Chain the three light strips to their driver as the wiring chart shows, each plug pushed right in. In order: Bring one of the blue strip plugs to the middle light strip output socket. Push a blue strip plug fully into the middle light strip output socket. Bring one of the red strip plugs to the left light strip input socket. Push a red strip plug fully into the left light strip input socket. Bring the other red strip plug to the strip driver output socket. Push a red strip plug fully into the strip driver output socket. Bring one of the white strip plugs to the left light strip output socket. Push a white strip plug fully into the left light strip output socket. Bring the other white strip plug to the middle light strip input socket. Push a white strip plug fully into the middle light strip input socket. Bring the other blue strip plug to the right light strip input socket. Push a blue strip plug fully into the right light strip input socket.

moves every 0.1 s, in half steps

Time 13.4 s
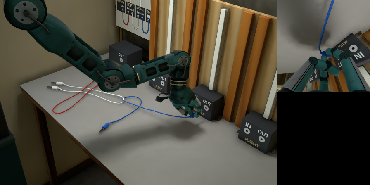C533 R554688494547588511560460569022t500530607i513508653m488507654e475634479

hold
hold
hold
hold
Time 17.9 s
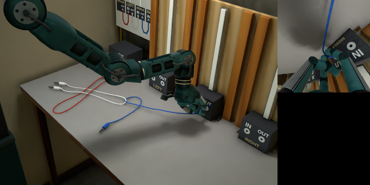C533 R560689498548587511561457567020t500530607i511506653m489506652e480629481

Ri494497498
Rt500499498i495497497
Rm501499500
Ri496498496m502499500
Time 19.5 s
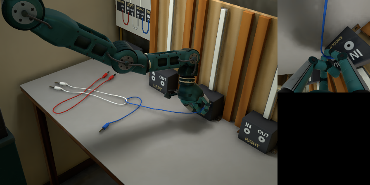C533 R563689501547588510562459567017t500529604i508505653m489506651e487620485

R518494512
R510496506
R507496502t500501502i502501499m500500501
R502496501t500501503i503502498m501500501
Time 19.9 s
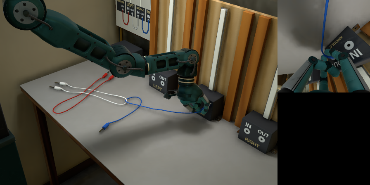C533 R563689501548587510562458567019t500529605i510506653m489506652e485623484

R502496501i504502499
Rt500499499i503502499
hold
Rt500499498i499500501
Ri509505500m491505500
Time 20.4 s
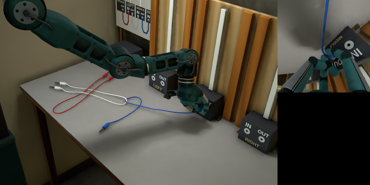C533 R563689500548587511561458567020t500529604i513507651m490506653e484624483

Ri508504499m492505499
Rt500500501i508504499m492505499
Rt500501502i506504500m493504500
Ri502501501m496502500
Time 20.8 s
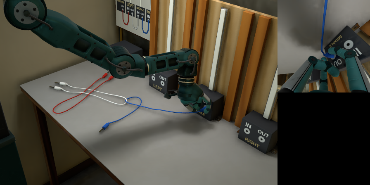C533 R563689501548587511561458567034t500529605i521512650m481511652e484624483

Ri500500502m499501501
hold
Rt500500501
Ri499499500
hold
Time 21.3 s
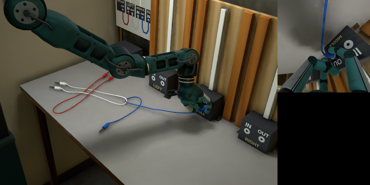C533 R563689501548587511561458567035t500530607i521512652m479512653e484624483

hold
hold
R500492500e500490500
R500476500e500476500
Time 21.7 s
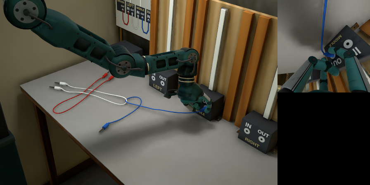C533 R563687501548587511561458567035t500530607i521512652m480512653e484623483

R500460500e500462500
R498448501e500458500
R498446501e500456500
R500450500e500456500
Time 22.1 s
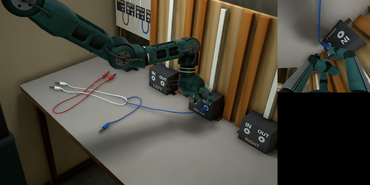C533 R563677501548587511561458567035t500530607i521512652m480512653e484615483

R500456500e500458500
R500460500e500458500
R500460500e500456500
R500466500e502454499
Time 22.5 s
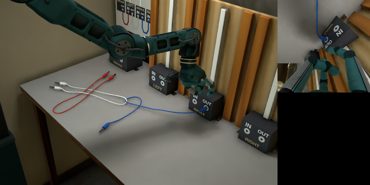C533 R563668501549587511561457567035t500530607i521512652m480512653e484605483

R500478500e502464499
hold
hold
R500500500
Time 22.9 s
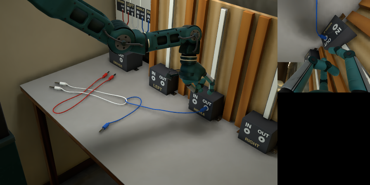C533 R563666501548587511561458567035t500530607i521512652m480512653e484601483

hold
hold
R498498499
R495498495 B503500500
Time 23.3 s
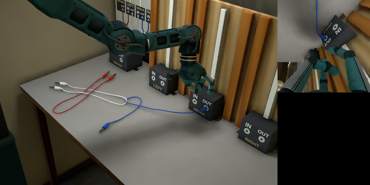C533 R563666501548587511561457567035t500530607i521512652m480512653e484601483

R492500492 B506500500
R489502489 B509500500
R486504487 B511500500
R483502484 B513500500
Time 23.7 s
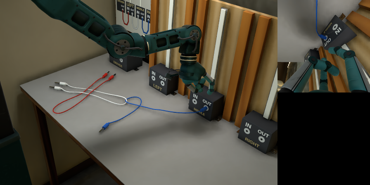C533 R563666501548587511561458567035t500530607i521512652m480512653e484605484

R479500483 B514500500
R476500482 B515500499
R476500482 B515500499
R480500481 B514500500
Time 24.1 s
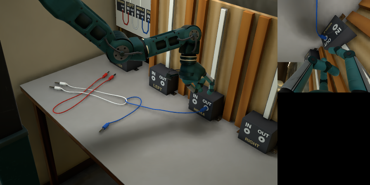C533 R563666501548587511561458567035t500530607i521512652m480512653e483611485

R483500484 B513500500
R484500486 B511500500
R487500489 B509500500
R490500492 B506500500
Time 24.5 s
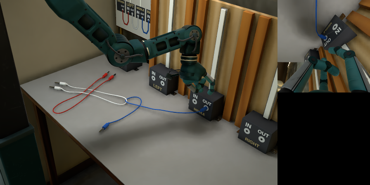C533 R563666501548587511561458567035t500530607i521512652m480512653e483614486

R495498495
hold
hold
hold
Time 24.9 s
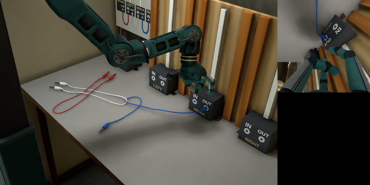C533 R563666501549587511561457567035t500530607i521512652m480512653e483614486

hold
hold
hold
hold
hold
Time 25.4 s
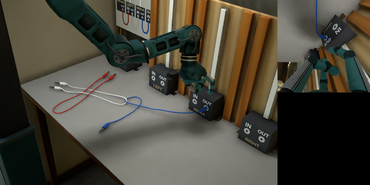C533 R563666501548587511561458567035t500530607i521512652m480512653e483614486

hold
hold
R493488496501498496500
R482476495502496491500
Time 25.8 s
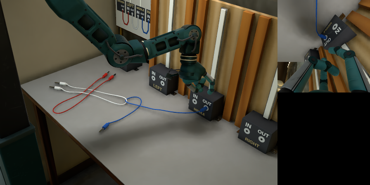C533 R563665501549586511560457567035t500530607i521512652m480512653e482615486

R453472502504492482500
R424474517507488473500
R406488534508486477500
R406502550509488487500
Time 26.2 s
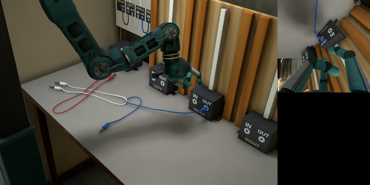C533 R549660504560577519548446569035t500530607i521512652m480512653e464625482

R415514562509488495500
R421522569511488501500
R424524572514490505500
R427524574515490508500
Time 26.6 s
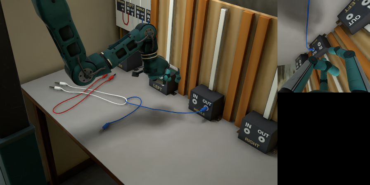C533 R532664518559575530542440568035t500530607i521512652m480512653e451629481

R427522574515490510500
R425522574516490512500
R427522574514492515500
R429524575512494515500
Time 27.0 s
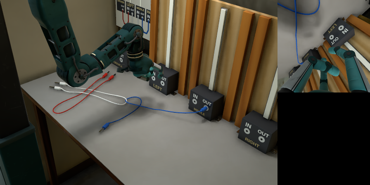C533 R516669534551576541543437564035t500530607i521512652m480512653e446630480

R429524575509494516500
R427524574507494517500
R427522576504494515500
R427522576500494515500
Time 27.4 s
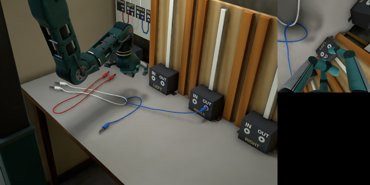C533 R500674550541579546548439563035t500530607i521512652m480512653e445630484

R429522575495494514500
R427522576493494514500
R427522576491494513500
R429524575487494512500
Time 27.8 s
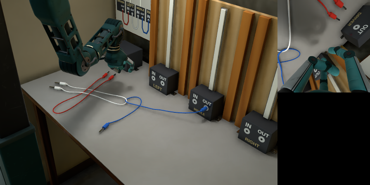C533 R484679566531585543551447568035t500530607i521512652m480512653e446627494

R431526573484494511500
R435528565484494511500
R446526552489496507500
R459522538497496503500
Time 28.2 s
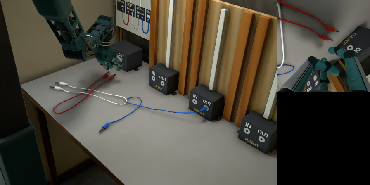C533 R470685580525590535551457575035t500530607i521512652m480512653e446621510

R471516524
R483510513
R493504506
R499502502
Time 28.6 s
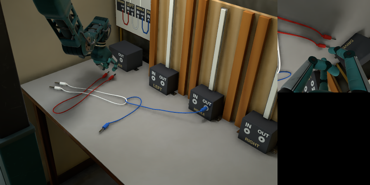C533 R466687583524591535551458575035t500530607i521512652m480512653e445619513

hold
hold
R503518497501490502500
R505536495501480502500
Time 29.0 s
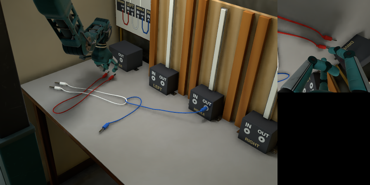C533 R466690583522591536547458577035t500530607i521512652m480512653e445619513

R505544495
R502542499500494500500
R500534500
R500524500
